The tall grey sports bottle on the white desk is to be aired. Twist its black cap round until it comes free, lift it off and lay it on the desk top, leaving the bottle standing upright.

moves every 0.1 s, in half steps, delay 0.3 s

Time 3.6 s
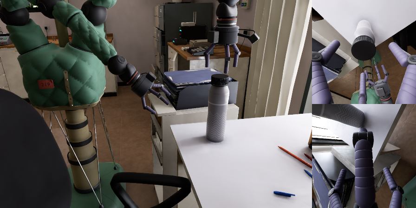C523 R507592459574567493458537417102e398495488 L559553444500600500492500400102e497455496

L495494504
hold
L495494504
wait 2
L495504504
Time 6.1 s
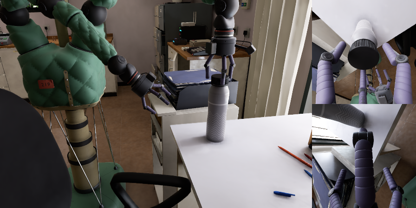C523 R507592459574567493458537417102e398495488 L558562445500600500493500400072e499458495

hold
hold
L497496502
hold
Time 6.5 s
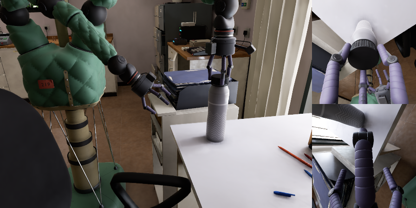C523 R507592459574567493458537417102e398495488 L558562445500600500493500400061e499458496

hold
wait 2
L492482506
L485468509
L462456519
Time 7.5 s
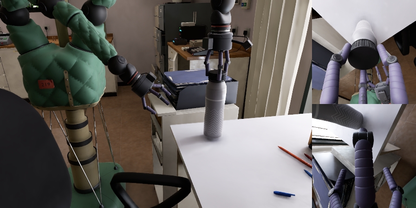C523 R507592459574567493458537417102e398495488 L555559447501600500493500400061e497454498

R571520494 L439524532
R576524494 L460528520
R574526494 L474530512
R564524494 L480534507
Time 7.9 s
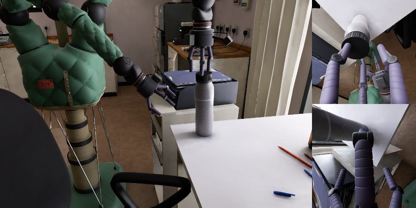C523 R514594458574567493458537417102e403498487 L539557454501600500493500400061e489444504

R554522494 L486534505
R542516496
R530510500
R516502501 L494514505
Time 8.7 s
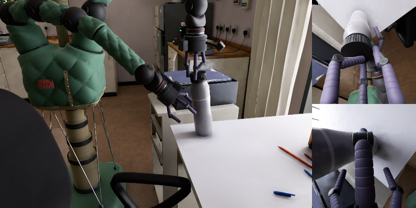C523 R533602456574567493458537417102e420510485 L536561456501600500493500400040e488443505

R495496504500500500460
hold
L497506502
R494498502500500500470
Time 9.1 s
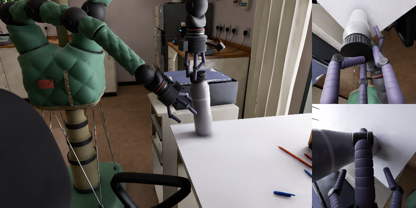C523 R533602456574567493458537417102e420510485 L536561456501600500493500400039e489444505

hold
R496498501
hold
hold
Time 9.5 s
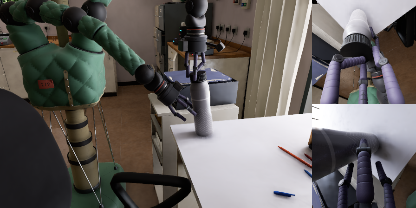C523 R533601456574567493458537417062e420510485 L536561456501600500493500400038e489444505

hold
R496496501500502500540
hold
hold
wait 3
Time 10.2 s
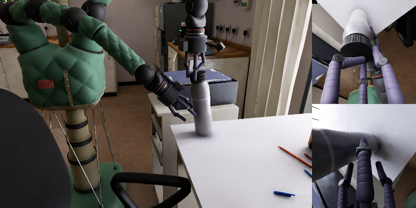C523 R533602456574567493458537417063e420510485 L536561456501600500493500400038e489444505

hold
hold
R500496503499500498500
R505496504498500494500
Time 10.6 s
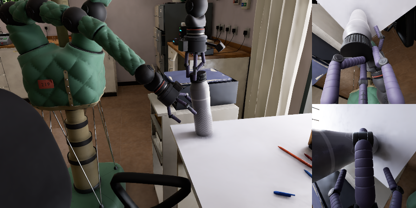C523 R533602456574567493458537417102e420510485 L536561456501600500493500400038e489444505

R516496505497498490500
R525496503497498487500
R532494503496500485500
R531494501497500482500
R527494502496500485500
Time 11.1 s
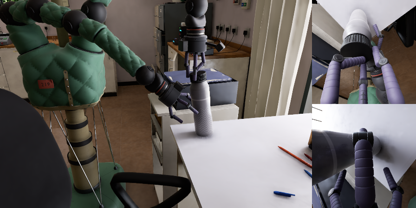C523 R535601456576564492460538417102e420513486 L536561456501600500493500400038e489444505

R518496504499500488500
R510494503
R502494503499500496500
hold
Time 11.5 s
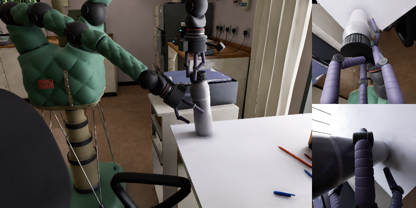C523 R541601456582557491463540416102e420523489 L536561456501600500493500400038e489444505

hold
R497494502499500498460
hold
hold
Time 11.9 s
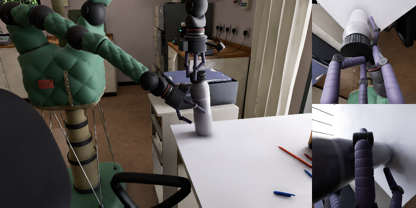C523 R543601456583555491464540416102e419527490 L536561456501600500493500400038e489444505

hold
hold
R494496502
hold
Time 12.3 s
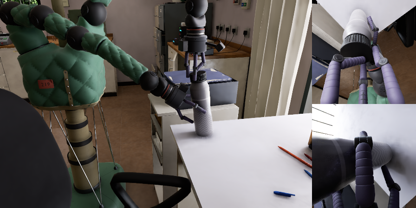C523 R543601456583554491464540416084e419528490 L536561456501600500493500400038e489444505

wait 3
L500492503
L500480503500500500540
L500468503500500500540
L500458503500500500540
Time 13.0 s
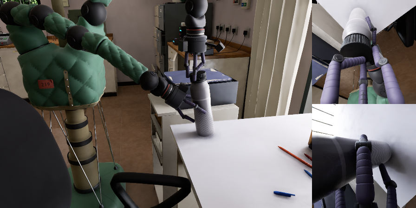C523 R543601456583555491464540416079e419527490 L535562456500600500493500400038e489444505

R488494504502500503500 L500460503500500500540
R481492505502500506500 L500466503500500500540
R471490505501500512500 L500478503500500500536
R464490505503500513500 L500484503
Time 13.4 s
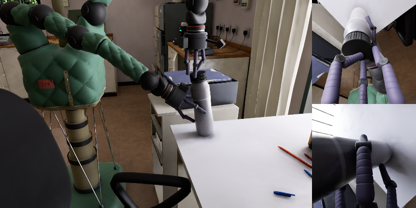C523 R543601456583555491464540415079e419527490 L536559456500600500492500400040e487442506

R462492504504500515500 L501490504
R464498505504500515500
R469500506503500513500 L501496504
R476502505502500509500
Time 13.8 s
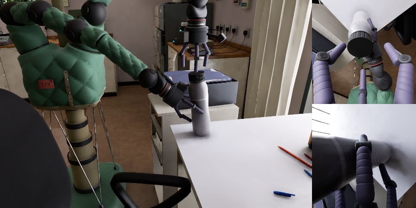C523 R539601456580560491462539416079e420519488 L536553456500600500492500400093e486440507

R484500505
hold
hold
hold
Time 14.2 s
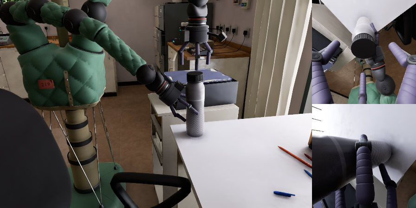C523 R535601456575566493459537417079e421511486 L537553456500600500493500400102e486440507

R495500504500500503500 L504508499
R497500502501500504500 L509522498
R498500504500500507500 L512534499
R498500504 L507538500
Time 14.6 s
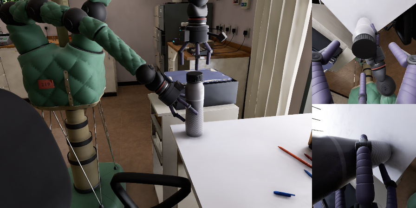C523 R534601456574566493459538417079e421511486 L537553456500600500493500400102e486440507

R496500505501500504500 L501534502
R495500504500500503500 L500524503
L500512503
hold
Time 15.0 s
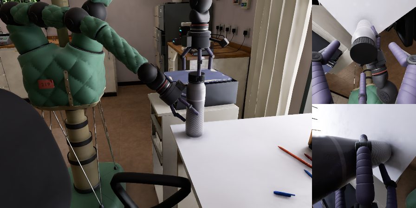C523 R535601456572569493457536417079e422510485 L539559456500600500492500400102e489444505

hold
L498496501500500500460
L497496500500500500460
L498496501500500500460
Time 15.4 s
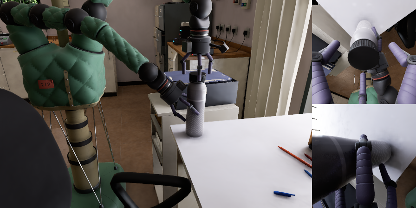C523 R535601456571570493457536417079e422511486 L539563456500600500493500400102e490446504

L497496502
hold
L497496502500500500460
L498496501500500500463
hold
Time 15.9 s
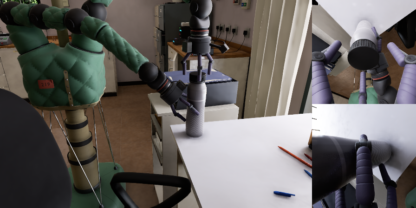C523 R535601456571570493457536417079e422511486 L539563456500600500493500400091e490446504

hold
hold
L497496502499484498500
L497496502499466498500
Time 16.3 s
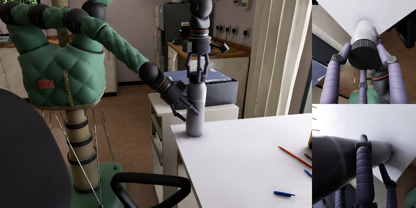C523 R535601456571570494457536417079e422511486 L539562456500600501493501400060e490446504

L498496501498440501500
L497496500498418501500
L498496501498394501500
L498496501497376500500
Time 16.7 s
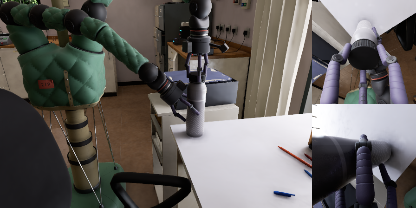C523 R535601456572570496459536416079e422512485 L539562456501600500503500400060e490445504

L498496501497368500500
L498496501499368498500
L499496498499368498500
L499496498499368498500
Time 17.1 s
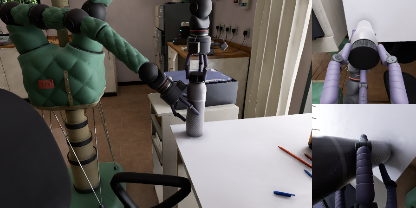C523 R535601456571570494457536417079e422511486 L539562456500600501564501423060e490446504

L498496501499368498500
L498496501499370498500
L498496501499370498500
L498496501499368498500
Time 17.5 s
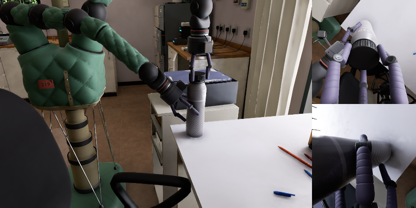C523 R535601456572570494457537417079e422511486 L539562456499600501600501495060e490446504

L498496501500368497500
L498496501500368497500
L498496501500368497500
L500496503500368497500
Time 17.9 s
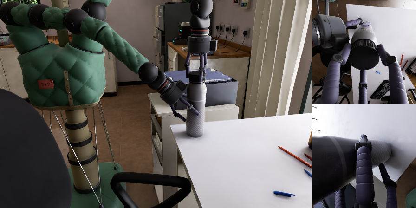C523 R535601456572570494457537417079e422511486 L539562456499600500571501571060e489447504

L500496503502370499500
L500496503502370499500
L498496501502368499500
L498496501502368499500
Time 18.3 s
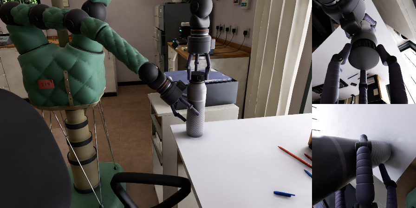C523 R535601456572570494457537418079e422511486 L539562456499600499496501600060e489447505

L498496501502368499500
L498496501502370499500
L500496503503376500500
L500496503503388500500
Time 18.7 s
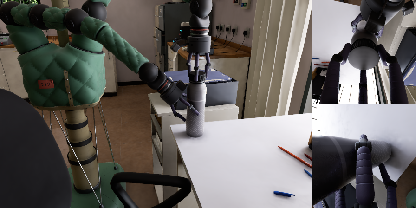C523 R535601456571570494457537418079e422511486 L539562456500600499423500564060e488447505

L500492503502410499500
L497488502502436499500
L497488500500466500500
hold
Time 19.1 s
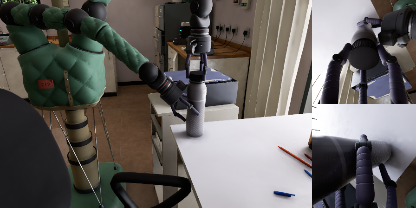C523 R535601456571570494457537418079e422511486 L539562456500600500400500502060e488448505

hold
hold
L498484504
L497470502
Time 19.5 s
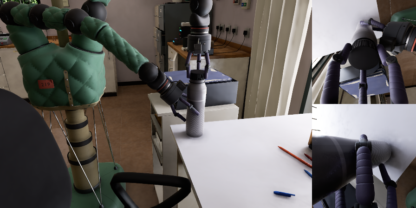C523 R535601456572570494457537417079e422511486 L539560456500600500404500473060e488447505

L497454500
L498444494500504500500
L499442473500508500500
L501448449500510500500
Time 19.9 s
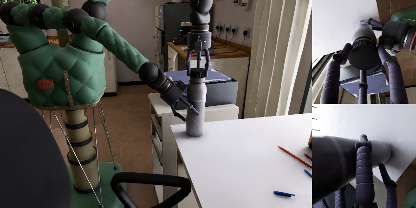C523 R535601456571570494457536417079e422511486 L539558456500600500404500473060e487446506

L501466419500512500500
L502486398500514500500
L499504384500514500500
L501518380499514498500
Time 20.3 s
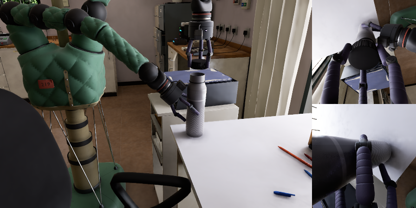C523 R535601456572570493457536417079e422511486 L539548449500600500402500478060e485444505

L500542389497514500500
L501566403497514500500
L500594427497514500500
L499610450499514498500
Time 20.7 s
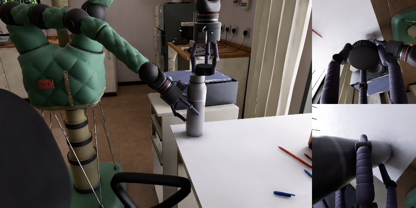C523 R535601456571570494457536417079e422511486 L540549431500600501401500486060e488452492

L498620474499514498500
L498624491499516498500
L500626500497514500500
L500626503499514498500
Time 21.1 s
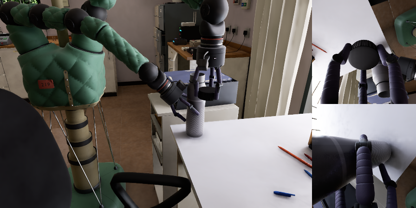C523 R535601456571570494457536417079e422511486 L540567415499600501400499496060e492468479

L498622504499514498500
L498618504499514498500
L499606506499514498500
L498594504499514498500
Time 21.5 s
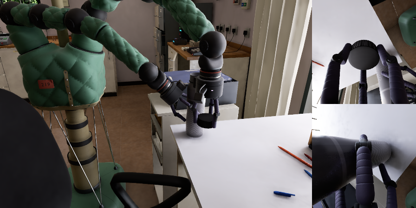C523 R535601456571570494457536417079e422511486 L540591414499600501400499505060e494483474

L498576504499514498500
L500564503499512498500
L500548503499508498500
L497536502499506498500
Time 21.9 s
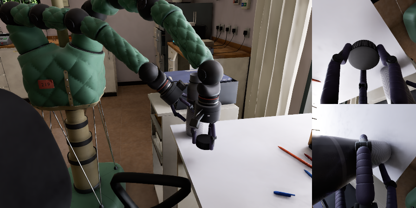C523 R535601456571570494457536417079e422511486 L540611414499600501401499514060e495499472

L497518502
hold
hold
hold
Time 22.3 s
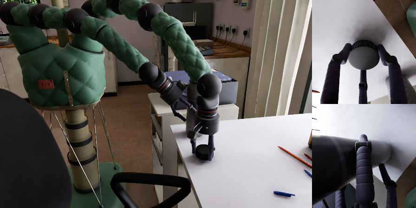C523 R535601456571570494457536417079e422511486 L540620414500600500402500519060e495508471

L498496501
L498500501
L498504501
L497508502
L497510502
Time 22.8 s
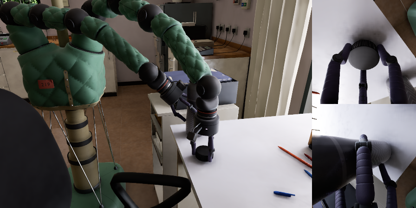C523 R535601456571570494457536417079e422511486 L540621414500600500402500520060e495509471

R494496502500500500500 L497496502
hold
hold
hold
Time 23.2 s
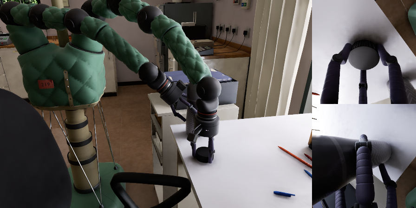C523 R535601456572570493457536417079e422511486 L541622414501600499402501520060e495511470

R494496505
hold
R494496505500500500523 L497496502500500500527
hold
hold
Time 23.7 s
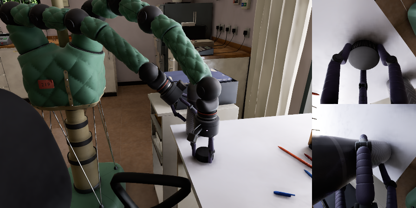C523 R535601456571570494457537417079e422511486 L540622414500600500402500520060e495510470

hold
hold
R494494502499500498500
hold
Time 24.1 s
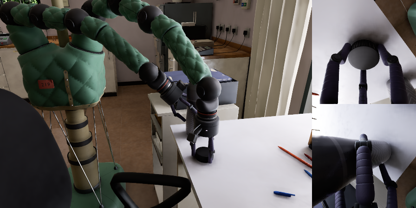C523 R535601456571570494457537417086e422511486 L540622414500600500402500520068e495510470

R482490503 L498484504
R469482506 L498470504496502498500
R453472508e484448489 L498454501492506493500
R440470508e473448491 L500444500487510487500
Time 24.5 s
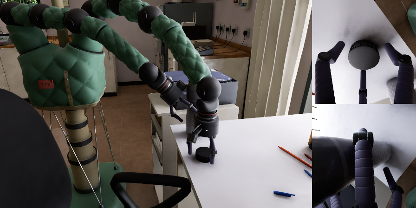C523 R535601456572570494457536417102e422511486 L540622414500600500402500520087e495510470

R432466510e459448496 L500438500485512484500
R423468511e452454499 L500434500483514481500
R420468514 L500426500483514481500
R420466514 L500424500481516479500
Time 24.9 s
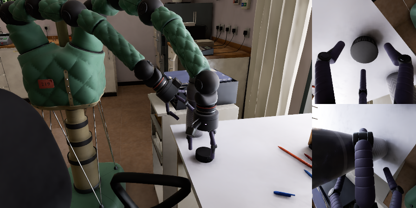C523 R530597456572569493457536417102e419502484 L541616414504600496403505523087e495501472

R427470513 L500432500479516476500
R441476512 L500444500478516474500e489446531
R462486509 L500464500485512481500
L498482501
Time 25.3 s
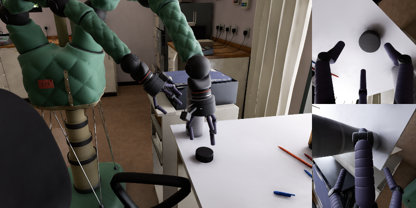C523 R517591457572569493457536417102e409493485 L541604413516597484407520530087e493486478

hold
hold
hold
hold
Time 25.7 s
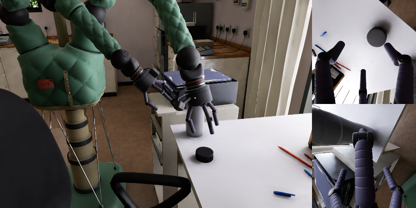C523 R509588459572569493457536417102e402489486 L541596413526593473413534535087e491478482

hold
R495496504
R494494505
R494492505
hold
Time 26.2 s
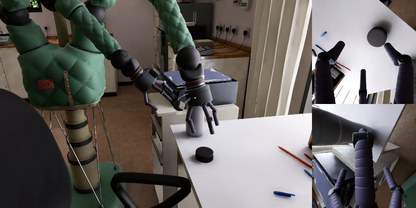C523 R509588459572569494457536417102e402489486 L541596413526593473413534535087e491478482

hold
hold
hold
hold
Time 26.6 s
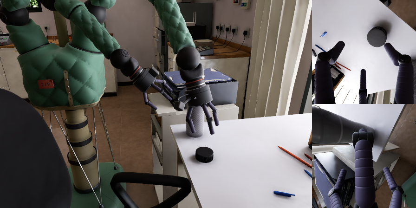C523 R509588459572569493457536417102e402488486 L541597413526593473413534535087e491478482

hold
hold
hold
hold
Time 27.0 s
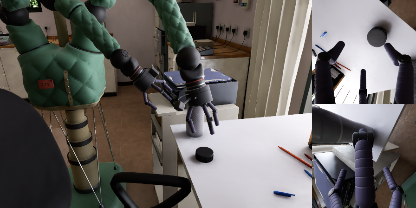C523 R509588459572569494457536417102e402488486 L541597413526593473413534535087e491478482

hold
hold
hold
hold
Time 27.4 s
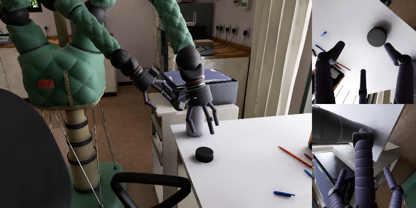C523 R509588459572569494457536417102e402488486 L541597413526593473413534535087e491478482

done
